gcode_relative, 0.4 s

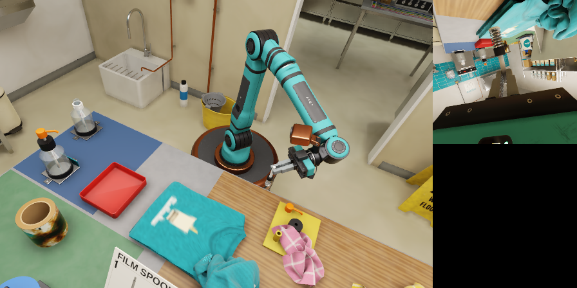R 579 193 208, 50 -83 -26, 85 52 0, 8. Base. Camera 1221 95 917, -69 -13 -71, -28 96 9

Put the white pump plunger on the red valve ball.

G91 G1 X-8.7 Y-93.8 Z14.5 A0.0 B0.1 C0.7 S0.0
